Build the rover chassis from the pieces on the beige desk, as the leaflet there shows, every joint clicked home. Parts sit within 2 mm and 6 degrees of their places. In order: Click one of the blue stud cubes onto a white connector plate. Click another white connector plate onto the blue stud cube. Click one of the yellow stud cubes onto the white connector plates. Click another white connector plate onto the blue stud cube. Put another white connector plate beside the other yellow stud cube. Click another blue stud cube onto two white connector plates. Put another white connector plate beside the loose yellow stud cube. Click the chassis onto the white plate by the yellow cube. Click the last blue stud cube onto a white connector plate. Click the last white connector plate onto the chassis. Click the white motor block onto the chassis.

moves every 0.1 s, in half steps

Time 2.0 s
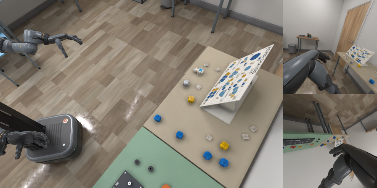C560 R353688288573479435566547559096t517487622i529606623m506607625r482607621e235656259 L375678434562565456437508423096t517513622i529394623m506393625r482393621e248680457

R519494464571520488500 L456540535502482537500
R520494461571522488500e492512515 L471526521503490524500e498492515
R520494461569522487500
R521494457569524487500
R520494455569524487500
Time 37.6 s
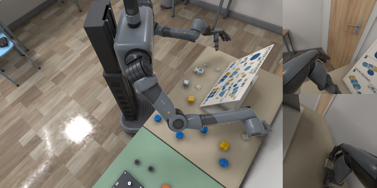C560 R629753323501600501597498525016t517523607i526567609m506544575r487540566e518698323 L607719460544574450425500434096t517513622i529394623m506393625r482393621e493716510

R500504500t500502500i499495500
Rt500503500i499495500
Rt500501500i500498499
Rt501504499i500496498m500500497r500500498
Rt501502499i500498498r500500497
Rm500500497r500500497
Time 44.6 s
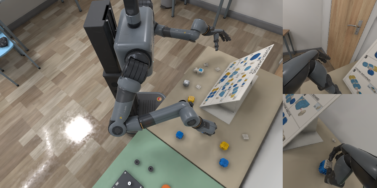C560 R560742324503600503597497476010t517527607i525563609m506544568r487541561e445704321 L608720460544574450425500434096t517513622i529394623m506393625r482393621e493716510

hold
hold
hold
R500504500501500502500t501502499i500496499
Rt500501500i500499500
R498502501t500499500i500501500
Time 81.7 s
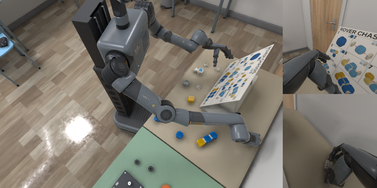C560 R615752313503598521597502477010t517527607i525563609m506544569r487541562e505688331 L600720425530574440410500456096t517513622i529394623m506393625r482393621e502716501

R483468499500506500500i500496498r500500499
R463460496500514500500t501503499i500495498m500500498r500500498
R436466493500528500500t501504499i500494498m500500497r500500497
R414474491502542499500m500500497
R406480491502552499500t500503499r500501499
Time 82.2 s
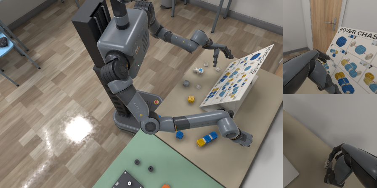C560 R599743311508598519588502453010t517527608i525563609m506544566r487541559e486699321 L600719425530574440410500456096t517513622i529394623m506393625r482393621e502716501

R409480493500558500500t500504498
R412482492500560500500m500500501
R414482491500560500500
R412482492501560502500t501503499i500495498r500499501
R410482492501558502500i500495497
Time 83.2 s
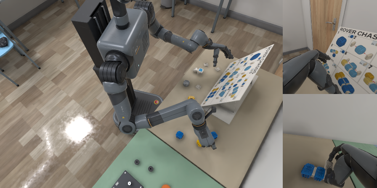C560 R558736306520598505522501402010t517527608i525563610m506544566r487542559e456715327 L600719425530574440410500456096t517513622i529394623m506393625r482393621e502715501

R494512500t501505498
R500508500t501502499i500496498
hold
Rt500502499m500500501r500500501
hold
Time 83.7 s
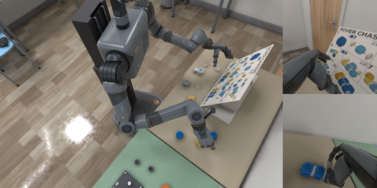C560 R558738306519598505522501402010t517527608i525563610m506545565r487543558e455715328 L600719425530574440410500456096t517513622i529394623m506393625r482393621e502715501

hold
hold
hold
R504500507499500504500
R508502514498498507500
R514506519495494512500
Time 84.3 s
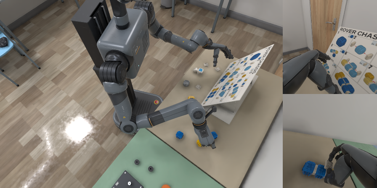C560 R558738307517598505523501403010t517527608i525563610m506545566r487543558e457715328 L600719425530574440410500456096t517513622i529394623m506393625r482393621e502715501

R517510522492494517500
R511514516494496514500
R504516507496496509500
R502510501497498505500
R500506500499498502500
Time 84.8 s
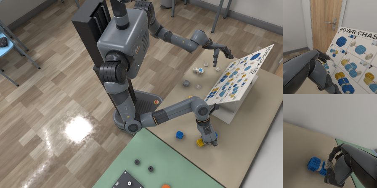C560 R561741311506600500527499404010t517527608i525563609m506545566r487543558e463714328 L600719425530574440410500456096t517513622i529394623m506393625r482393621e502715501

hold
hold
R500500500
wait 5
R500502500498502501500
hold
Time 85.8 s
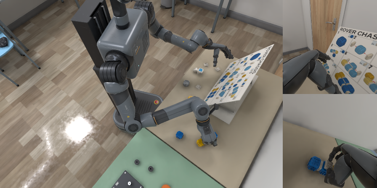C560 R560742310505600499526498404010t517527608i525563609m506545566r487543558e463714328 L600719425530574440410500456096t517513622i529394623m506393625r482393621e502715501

R502504499
R500506500
R501508502
R501508502
R498508501i500495498
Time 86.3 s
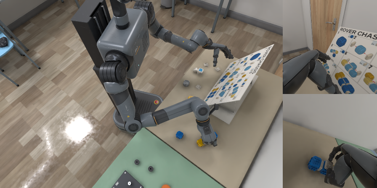C560 R561743311506600499526498404010t517527608i525563609m506545566r487543558e463714328 L600719425530574440410500456096t517513622i529394623m506393625r482393621e502715501

R498510501
R500514500m500499501
R500516500r500499501
R500514500m500500501
R498516501m500500502r500499502
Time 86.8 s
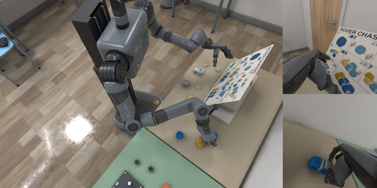C560 R561744311506600499526497404010t517527607i525563609m506544567r487542559e463714329 L600719425530574440410500456096t517513622i529394623m506393625r482393621e502715501

R498520501
R500522500
R500502500
hold
R501504498500500500500
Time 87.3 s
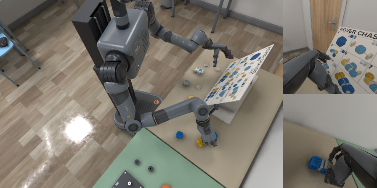C560 R561743311506600499526498404010t517527608i525563609m506544568r487541561e463715329 L600720425530574440410500456096t517513622i529394623m506393625r482393621e502716501

hold
hold
R500504500
hold
R500500500
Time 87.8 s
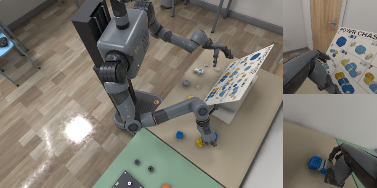C560 R561743311506600499526498404010t517527608i525563609m506544568r487541561e463715329 L600719425530574440410500456096t517513622i529394623m506393625r482393621e502715501

hold
hold
hold
Ri500497499
Rt500501500i500499500
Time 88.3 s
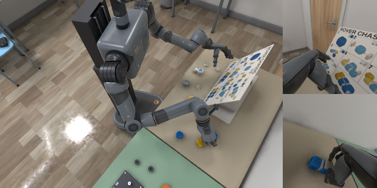C560 R561743310506600499526498404010t517527608i525563609m506544568r487541561e463714329 L600719425530574440410500456096t517513622i529394623m506393625r482393621e502715501

Rt500499500i500501500
Rt500498500i500502500
Rt500497500i500503500
Rt500497500i500503500
Rt500493501i501508500m500500502r500500502
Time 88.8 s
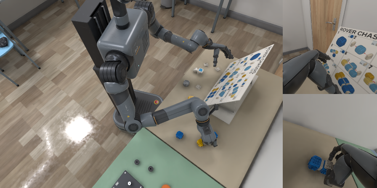C560 R561744310506600499526498404015t517524608i526566609m506544568r487541561e463714329 L600719425530574440410500456096t517513622i529394623m506393625r482393621e502715501

Rt500494500m500500504r500499504
Rt500498499m500500505r500499504
Rm500500504r500499503
Rr500500502
hold
Rm500500501r500500501
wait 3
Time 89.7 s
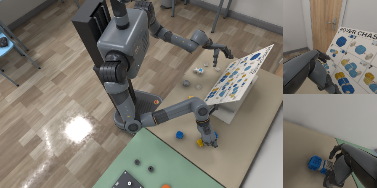C560 R561743310506600499526498404022t517520607i526573610m506544575r487540566e463714329 L600719425530574440410500456096t517513622i529394623m506393625r482393621e502715501

Lm500510501r500504501
Lm500534493r502523499
Li500501500m500554472r505557482
Lm500548458r504558457
Lm500525464r502537452
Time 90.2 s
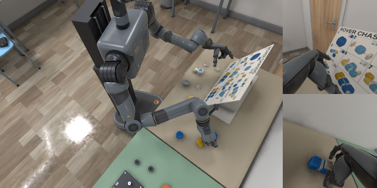C560 R561743310506600499526498404022t517520607i526573610m506544575r487540566e463714329 L600719425530574440410500456072t517513622i529395624m506453590r487456590e502715501

Lm500508481
Lm500502493
Lm500501495r500500494
R498496499 L501504502502500501500t500496501i499509501m500500496r500499496
R493478498 L500516508510498506500t500491502i499514502r500499497
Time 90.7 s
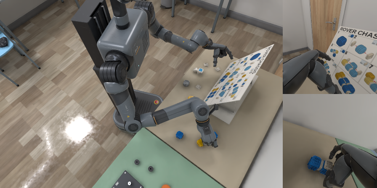C560 R561743310506600499526498404022t517520607i526573610m506544575r487540566e463714329 L600720425529575441410500456068t517512622i529398624m506456576r487460568e502715501

R481464493502498499500 L500528515521496509500t500490501i499515497
R453466480503492495500 L501536516531494514500t500488500i499513491
R425474469505488488500 L502540516538492518500t500489495i499512486
R411480463508484483500 L502540516541490522500t500488488i499511488
R406484460507478481500 L502538516544490523500t500488485i500503493
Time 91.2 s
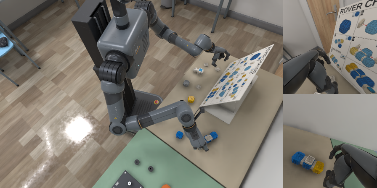C560 R544735303515599505537499407022t517520607i526573610m506544575r487540566e444714326 L600731431518594471414501449034t517490616i527424610m506456575r487460567e511714498

R406486460509476481500 L502538516542492523500t500489489i500503498
R406488460513474480500 L502538516537492521500t500498499i500503499
R403488459514472477500e364450526 L504534515530492517500t500503501i500501500e536490479
R403486457514472477500e375440529 L504528513520494513500t500499499i500501500
R403488457517472479500e394432528 L501520510513498509500t500492497i499507498m500500498r500500498
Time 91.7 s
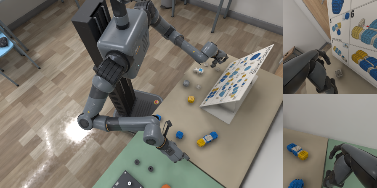C560 R518731292531592523560500420022t517520607i526573610m506544575r487540566e407703331 L600741436503600499417502444027t517484609i526426609m506456575r487460567e521712492

R405490458517474479500e410426519 L500512506507500504500t500501499i500501500m500500499r500500499
R407488458517474481500e428426510 L501506502502500501500t500499499m500500501r500500501
R407488458520474482500e450438506 Lm500500501r500500501
R409488457518476484500e471462506
R410488461517478487500e490488507
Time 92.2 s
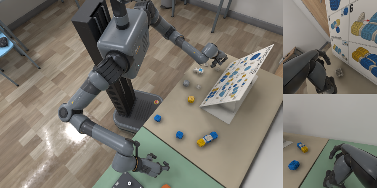C560 R493727281538581545577500436022t517520607i526573610m506544575r487540566e389686334 L600742437502600501417502444024t517482608i526426609m506456575r487460567e522711491

R417488465516482489500
R429492470514486492500
R448494479511488495500
R467496486
R486500494
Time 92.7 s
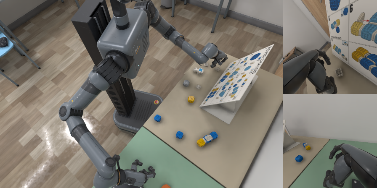C560 R478724275538575555583500444022t517520607i526573610m506544575r487540566e389686335 L600742436502600501417502444024t517482608i526426609m506456575r487460567e522711491

hold
R501500502
hold
L502502499
L503512495
L506524492
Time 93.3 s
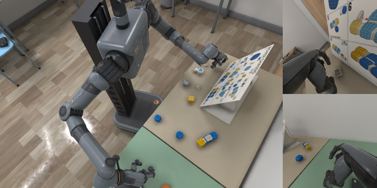C560 R478724275537575555583500444022t517520607i526573610m506544575r487540566e389686335 L601744436502600501417502444024t517482608i526426609m506456575r487460567e522711491

L508534492
L508536492
L503530495
L499520498
L500510500
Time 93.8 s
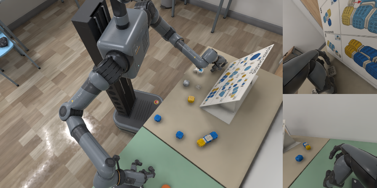C560 R478724275537575555583500444022t517520607i526573610m506544575r487540566e389686334 L602751434502600501417502444024t517482608i526426609m506456575r487460567e521712489

hold
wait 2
L501502502
L499506502500498500500
L499508502
L500508500
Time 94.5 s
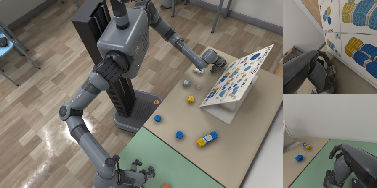C560 R478724275537575555583500444022t517520607i526573610m506544575r487540566e389686334 L602752435502600501417502444024t517482608i526426609m506456575r487460567e521713489

L500508500
L500508500
L500508500
L500500500
hold
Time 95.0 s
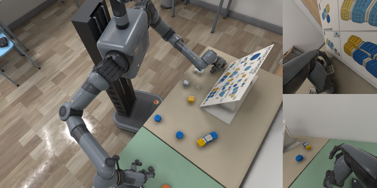C560 R478724275537574555583500444022t517520607i526573610m506544575r487540566e389686334 L602754435502600500417502444024t517481607i526426609m506456575r487460567e521713488

hold
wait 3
Lt500497500i500503500
Lt500495500i500505500
hold
Lt500497500i500505500
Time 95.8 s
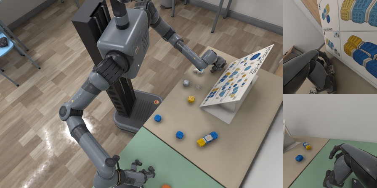C560 R478724275537575555583500444022t517520607i526573610m506544575r487540566e389686334 L602754435502600501417502444017t517477607i526431609m506456575r487460567e521713488

Lt500498500i500505500
Li500505500
Lt500498500i500505500
Lt500501500i500501500
L500504500t500497499i500502498m500500498r500500499
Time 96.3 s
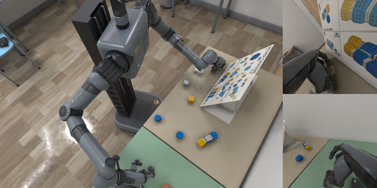C560 R478724275537575555583500444022t517520607i526573610m506544575r487540566e389686334 L602754435502600501417502444014t517476608i526436609m506456575r487460567e521713488

L500506500m500500497r500500497
L500506500t501496499i500504499m500500497
L500508500m500500497r500500497
L501510502m500500497
Lr500499498
L501508502
hold
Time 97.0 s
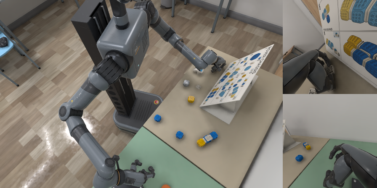C560 R478724275537574555583500444022t517520607i526573610m506544575r487540566e389686334 L602754435502600500417502444011t517473607i526435609m506456569r487459562e521713488

hold
L500498500
L498490499
L488476487501506502500
L475462470500514500500t500498499i500505498
L458466445500528500500
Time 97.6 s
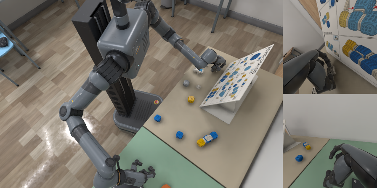C560 R478724275537575555583500444022t517520607i526573610m506544575r487540566e389686334 L599749431502600500415502448010t518473607i525437609m506456569r487459562e521713488

L442478427500544500500
L435484419500556500500e497498513
L436486420500562500500e502492516
L439488424500564500500e504492515
L439488426498564501500e508490512
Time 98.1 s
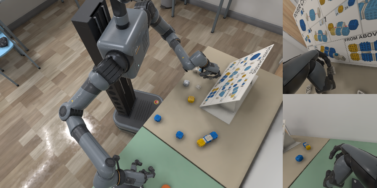C560 R478724275537575555583500444022t517520607i526573610m506544575r487540566e389686334 L585744412502600500400502491010t518473607i525437609m506456569r487459562e520712491

L440488428498564501500e513490509
L442488427498564501500e518488503
L441488423498564501500e522488496
L438486420498564501500e525486487
L439490424498556501500e525490476
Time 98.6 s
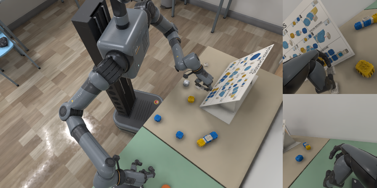C560 R478724275537575555583500444022t517520607i526573610m506544575r487540566e389686334 L567741389501600498416502554010t518473607i525437609m506456569r487459562e526709490

L442490429498546501500
L455496442498532501500
L467502455499520502500
L481508476501510502500t500497499i500506498m500500498r500500499
L494512493
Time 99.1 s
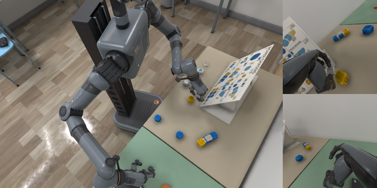C560 R478724275537575555583500444022t517520607i526573610m506544575r487540566e389686335 L556740375500600498434502575010t518473608i525437609m506456569r487459561e529709483

Lt500496498i500507497m500500497r500499497
L500504500498500501500
Lt500494497i499508496m500499498r500499498
hold
Lm500499498r500500498
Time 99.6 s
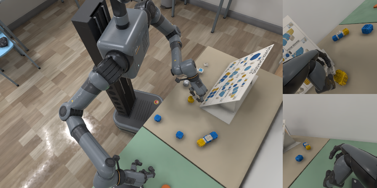C560 R478724275537575555583500444022t517520607i526573610m506544575r487540566e389686335 L556741375500600497434502575010t517473608i525437609m506455565r487457558e529709483

hold
hold
L492494502
L485490504499500502500
L479494506498500507500
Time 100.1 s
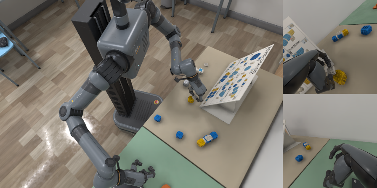C560 R478724275537575555583500444022t517520607i526573610m506544575r487540566e390686334 L554740375499600497434502575010t517473608i525437609m506455564r486458557e528709484

L477502508498500509500
L485508506
L497512503499500502500
L500508500
hold
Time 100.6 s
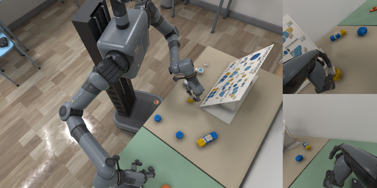C560 R478724275537575555583500444022t517520607i526573610m506544575r487540566e390686334 L551742376495600495434500575010t517473608i525437609m506455564r486458557e526710485

L500500500
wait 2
L500502500
hold
L499504498
L500506500
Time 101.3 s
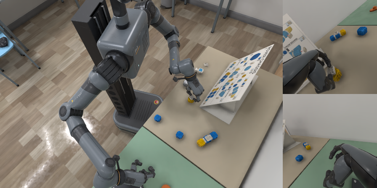C560 R478724275537575555583500444022t517520607i526573610m506544575r487540566e389686335 L551743376495600495434500575010t517473608i525437609m506455564r486458557e526710485

L500506500
L500506500
L500500500
hold
hold
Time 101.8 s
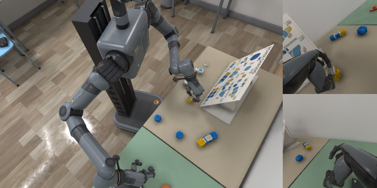C560 R478724275537575555583500444022t517520607i526573610m506544575r487540566e389686335 L551743376495600495434500575010t517473608i525437609m506455564r486458557e526710485

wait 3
Lt501495498i499507496
Lt501498499i500503498
Lt500501500i500499500
Li500499500
Lt500502500i500498500
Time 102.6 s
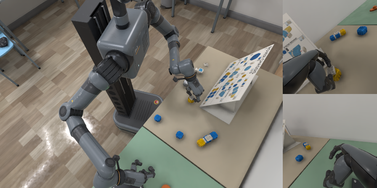C560 R478724275537575555583500444022t517520607i526573610m506544575r487540566e389686335 L551743376495600495434500575011t517473608i525436609m506455564r486458557e526710485

Lt500503500i500497500
Lt500505500i501495500m500500501
Lt500506500i501492500m500501505r500501505
Lm500502507r500502506
Li500497500m500501507r500502507
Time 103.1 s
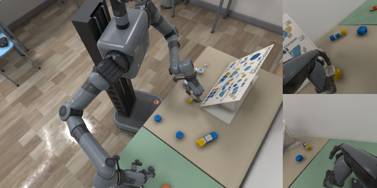C560 R478724275537575555583500444022t517520607i526573610m506544575r487540566e389686335 L551743376495600495434500575022t517480608i526428609m506456568r487459561e526710485

Lt501500500m500500505r500501505
Lm500500504
Lr500500502
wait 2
Rt500500501
Rt500496506i500506507m500500508
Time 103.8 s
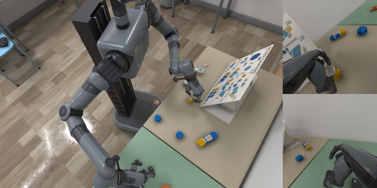C560 R478724275537575555583500444022t517520608i526573610m506544575r487540566e389686335 L551743376495600495434500575022t517480608i526427609m506457575r487460566e526710485

Rt500486514i501518515m500507527
Rt500474514i502528513m500533544
Rt500474507i502522505m500557538
Rm500546521
Ri500504499m500528503
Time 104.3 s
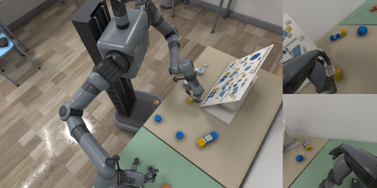C560 R478724275537575555583500444089t517491622i529601625m506593625r487540566e389686335 L551743376495600495434500575022t517480608i526427609m506457575r487460566e526710485

Rt500496499m500514499
hold
hold
hold
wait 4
R503500503t500502501i500499500m500499500 L501496502
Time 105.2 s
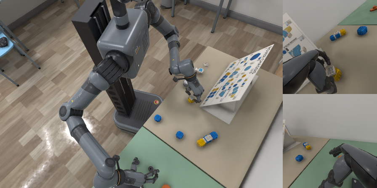C560 R478724275537575555583500444096t516487621i529604624m506607624r487540566e389686335 L551743376495600495434500575022t517480608i526427609m506457575r487460566e526710485

R516504514t500513502i499494501m500494500 L502480506
R532508526t500519502i499490500m500488500 L506462513
R551512540i499492499m500488500 L521456536
R564516550t500511500i500495498m500488500 L534458561499498502500
R570516557501500498500i499493499m500488500 L542462575497496505500
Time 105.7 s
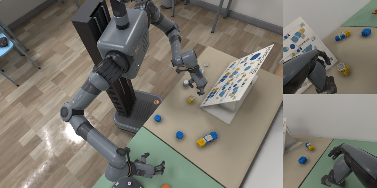C560 R490728285537574556583501444066t517508624i528591625m506591624r487540566e390688335 L556733386494600494433500574022t517480608i526427609m506457575r487460566e527707492

R573518560t500504500i500501500m500497500 L546464581495492505500
R575520558501502498500t500508500i500498500m500501500 L546468583494488508500
R575520558503502497500t500501500i500497500m500498500e514510490 L547470584493486510500
R570518555503502497500t500501500m500495500 L549474586489480512500
R563516553501502498500i500495500m500495500 L550480590485474513500
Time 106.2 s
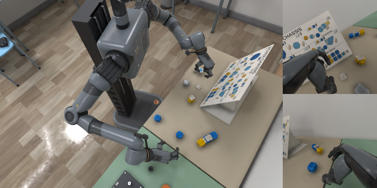C560 R510733301539572558582500443056t517512624i527586625m506585624r487540566e394691333 L569725409487598484423500564022t517480608i526427609m506457575r487460566e521700511

R552512544501502498500i500499500m500499500 L549486592482470516500
R540510532t501506500i500497500m500498500r500500499 L549490592478468517500
R526506520501500498500t500499500m500498500r500500501 L548496590473464516500
R515504510t500502500r500501500 L549500592471460514500
R505502505t500497500i500499500r500500501 L547504593470460513500
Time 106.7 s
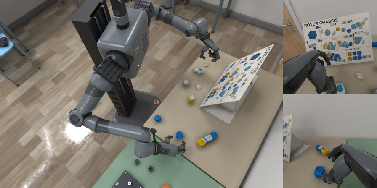C560 R518735308541571558582500443051t517514624i527582625m506582625r487541567e398695332 L581723433484588455406500534022t517480608i526427609m506457575r487460566e503696525

Rm500499500 L547508593470462511500
L543510586473466508500
L538508575476470505500
L528506554484480502500
L518504534490488501500
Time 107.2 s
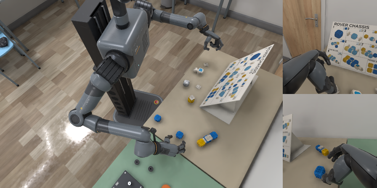C560 R518735308541571558582500443053t517513624i527582625m506582625r487540567e398696333 L591724453494575434400500509022t517480608i526427609m506457575r487460566e489697527

L509502518
hold
hold
hold
R504508507
R509518516
